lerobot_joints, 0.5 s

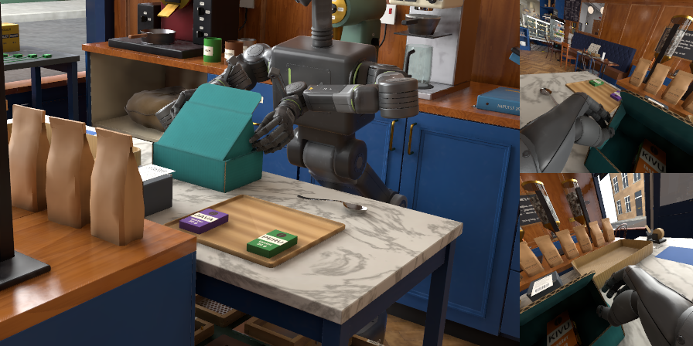R joints 62 29 -52 132 0 -109 120, 528 -112 118, 70 39 -59, 58 -80 15, 23, tips 14 29 125, 21 69 126, 4 64 125, -12 61 120, -28 64 110. L joints 105 36 -102 132 21 -103 166, 530 110 109, 75 -37 -55, -53 -83 -16, 2, tips 15 -38 125, 21 -59 127, 4 -52 125, -12 -49 121, -28 -51 109. Torso joints 190. Base. Camera 2017 1187 603, -78 -55 -30, -59 81 5
{"right_j1.pos": 62.0, "right_j2.pos": 28.6, "right_j3.pos": -52.2, "right_j4.pos": 132.3, "right_j5.pos": 0.1, "right_j6.pos": -109.4, "right_j7.pos": 120.0, "right_grip.pos": 24, "right_thumb_x.pos": 13.9, "right_thumb_y.pos": 28.5, "right_thumb_z.pos": 124.8, "right_index_x.pos": 20.6, "right_index_y.pos": 69.5, "right_index_z.pos": 125.7, "right_middle_x.pos": 4.3, "right_middle_y.pos": 64.3, "right_middle_z.pos": 125.3, "right_ring_x.pos": -12.3, "right_ring_y.pos": 61.5, "right_ring_z.pos": 120.5, "right_little_x.pos": -27.6, "right_little_y.pos": 63.7, "right_little_z.pos": 109.6, "left_j1.pos": 104.7, "left_j2.pos": 36.1, "left_j3.pos": -101.6, "left_j4.pos": 131.7, "left_j5.pos": 21.1, "left_j6.pos": -103.3, "left_j7.pos": 165.8, "left_grip.pos": 2, "left_thumb_x.pos": 15.1, "left_thumb_y.pos": -38.4, "left_thumb_z.pos": 124.7, "left_index_x.pos": 21.2, "left_index_y.pos": -58.6, "left_index_z.pos": 127.1, "left_middle_x.pos": 4.3, "left_middle_y.pos": -52.4, "left_middle_z.pos": 124.6, "left_ring_x.pos": -11.5, "left_ring_y.pos": -49.0, "left_ring_z.pos": 120.8, "left_little_x.pos": -28.1, "left_little_y.pos": -50.5, "left_little_z.pos": 109.5, "t1.pos": 190.1, "forward.pos": 0.0, "left.pos": 0.0, "turn_left.pos": 0.0}

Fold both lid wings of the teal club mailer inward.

{"right_j1.pos": 66.5, "right_j2.pos": 33.7, "right_j3.pos": -41.0, "right_j4.pos": 135.6, "right_j5.pos": 26.9, "right_j6.pos": -111.5, "right_j7.pos": 106.6, "right_grip.pos": 88, "right_thumb_x.pos": 14.9, "right_thumb_y.pos": -4.7, "right_thumb_z.pos": 124.7, "right_index_x.pos": 20.6, "right_index_y.pos": 99.6, "right_index_z.pos": 125.4, "right_middle_x.pos": 4.3, "right_middle_y.pos": 96.2, "right_middle_z.pos": 126.0, "right_ring_x.pos": -12.3, "right_ring_y.pos": 96.0, "right_ring_z.pos": 122.2, "right_little_x.pos": -28.2, "right_little_y.pos": 99.4, "right_little_z.pos": 105.1, "left_j1.pos": 104.5, "left_j2.pos": 36.2, "left_j3.pos": -101.7, "left_j4.pos": 131.7, "left_j5.pos": 21.6, "left_j6.pos": -102.8, "left_j7.pos": 165.4, "left_grip.pos": 0, "left_thumb_x.pos": 16.1, "left_thumb_y.pos": -50.2, "left_thumb_z.pos": 120.7, "left_index_x.pos": 20.3, "left_index_y.pos": -44.7, "left_index_z.pos": 122.4, "left_middle_x.pos": 4.1, "left_middle_y.pos": -51.5, "left_middle_z.pos": 123.8, "left_ring_x.pos": -12.4, "left_ring_y.pos": -49.9, "left_ring_z.pos": 121.1, "left_little_x.pos": -28.0, "left_little_y.pos": -50.9, "left_little_z.pos": 109.5, "t1.pos": 189.8, "forward.pos": 0.0, "left.pos": 0.0, "turn_left.pos": 0.0}
